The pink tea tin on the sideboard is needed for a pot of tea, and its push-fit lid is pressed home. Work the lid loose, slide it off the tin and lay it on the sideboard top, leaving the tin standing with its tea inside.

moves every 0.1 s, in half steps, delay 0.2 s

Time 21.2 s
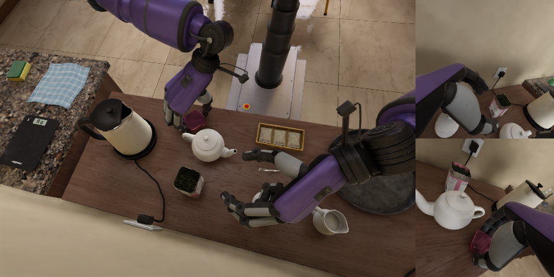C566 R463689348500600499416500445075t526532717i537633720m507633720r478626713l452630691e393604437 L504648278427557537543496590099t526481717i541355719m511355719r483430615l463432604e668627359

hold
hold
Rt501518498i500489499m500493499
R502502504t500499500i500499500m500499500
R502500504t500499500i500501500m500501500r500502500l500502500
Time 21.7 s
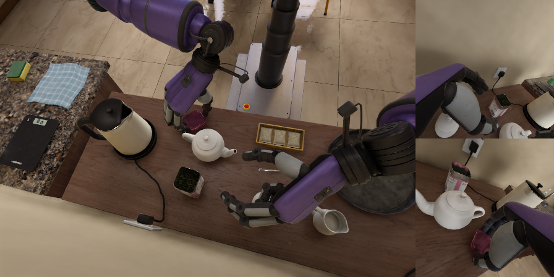C566 R463689348500600500416500445076t526531718i537633720m507633720r478626713l452630691e394604437 L505648278427557537543496590099t526481717i541355719m511355719r483430615l463432604e668627359

Rt500498500i500503500m500503500r500503500l500503500
R500498502t500498500i500504500m500504500r500505500l500505500
R500492502t500493500i500508500m500508500r500512500l500512500
R500470502t500490500i500511500m500512500r500516500l501512500
R502444502t500493500i500507500m500507500l501509500
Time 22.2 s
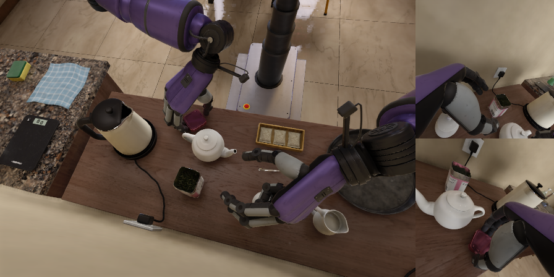C566 R463689348500600500416500445086t526526718i537638720m507638720r478633713l452637691e393604437 L505648278427557537543496590099t526481717i541355719m511355719r483430615l463432604e668627359

R502418502i500502500m500502500r500506500l500506500e509466491
R502408502e511452489
R502414500e507434493
R502430502e511422493 Le472508498
R500446502t500501500e513430493 Le474504498
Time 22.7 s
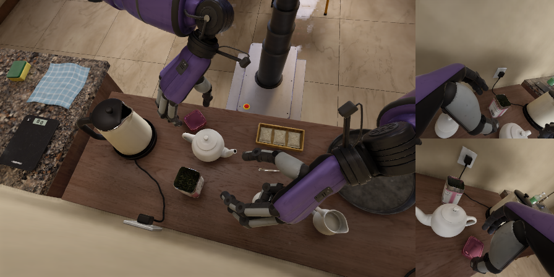C566 R464668348500600499416500445100t526519718i537645720m507645720r478645713l452649691e393592438 L505648278427557537543496590099t526481717i541355719m511355719r483430615l463432604e668627359

R500458502e513456493
R502478504
hold
R500500500
hold
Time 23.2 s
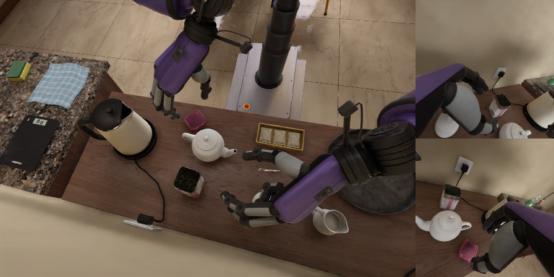C566 R464661348500600500416500445099t526520718i537645720m507645720r478645713l452649691e394580439 L505648278427557537543496590099t526481717i541355719m511355719r483430615l463432604e669626359

hold
hold
hold
hold
hold
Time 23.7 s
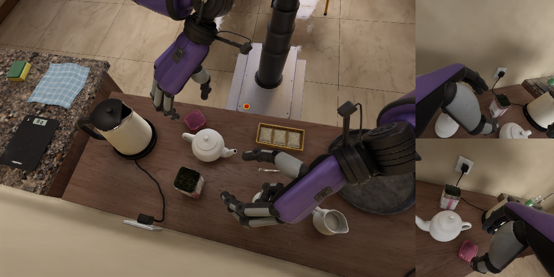C566 R463661348500600500416500445099t526520718i537645720m507645720r478645713l452649691e394580439 L505648278427557537543496590099t526481717i541355719m511355719r483430615l463432604e668626359

hold
hold
hold
hold
hold
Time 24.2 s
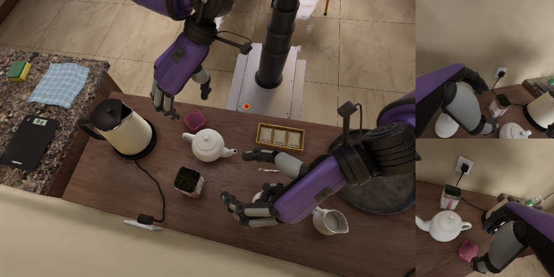C566 R463661348500600500416500445099t526520718i537645720m507645720r478645713l452649691e394580439 L505648278427557537543496590099t526481717i541355719m511355719r483430615l463432604e668626359

hold
hold
hold
hold
hold
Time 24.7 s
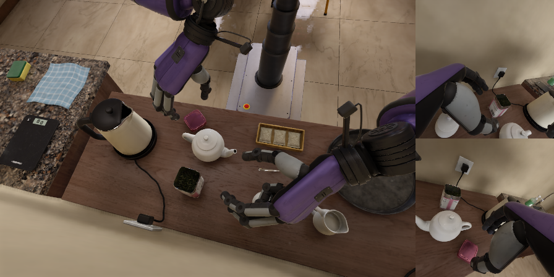C566 R463661348500600500416500445099t526520718i537645720m507645720r478645713l452649691e394580439 L505648278427557537543496590099t526481717i541355719m511355719r483430615l463432604e668626359

done
